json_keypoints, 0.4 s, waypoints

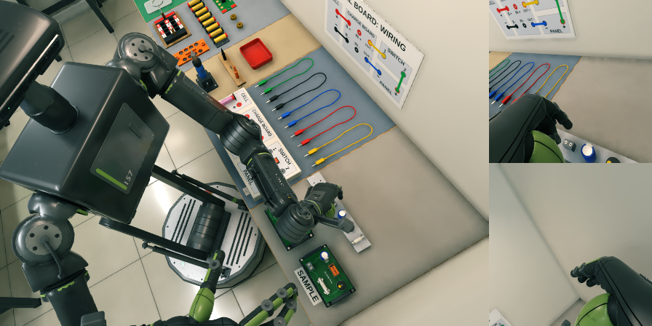R 465 -175 1278, 20 90 -39, 98 -16 13, 96, tips 15 -12 123, 21 106 124, 4 106 125, -13 107 122, -28 104 102. L 562 67 883, 35 1 -94, 1 -100 -1, 34, tips 15 -13 125, 15 -80 125, 6 -44 74, -10 -40 66, -22 -40 59. Camera 558 -192 1749, -30 34 -89, 94 29 -20
{"right": {"points": [441.1, -282.9, 1324.3, 408.3, -165.6, 1270.2, 521.7, -184.1, 1285.6], "thumb": [14.9, -12.0, 123.1], "index": [21.1, 105.6, 124.2], "middle": [3.9, 106.3, 125.3], "ring": [-12.5, 106.7, 121.6], "little": [-28.1, 104.3, 102.2]}, "left": {"points": [520.4, 65.8, 995.4, 562.5, 40.6, 882.6, 562.1, 94.1, 883.2], "thumb": [15.3, -13.4, 124.7], "index": [14.9, -80.2, 125.3], "middle": [6.2, -43.7, 73.9], "ring": [-10.3, -40.5, 66.0], "little": [-21.9, -39.6, 59.5]}}

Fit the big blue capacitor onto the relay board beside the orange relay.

{"right": {"points": [441.2, -282.7, 1324.5, 408.3, -165.5, 1270.2, 521.8, -183.9, 1285.7]}, "left": {"points": [522.1, 65.9, 988.3, 564.0, 43.1, 875.4, 563.6, 92.0, 876.0], "thumb": [15.3, -18.4, 124.7], "index": [14.9, -75.2, 125.3], "middle": [6.3, -43.7, 74.0], "ring": [-10.3, -40.4, 65.9], "little": [-21.9, -39.7, 59.0]}}
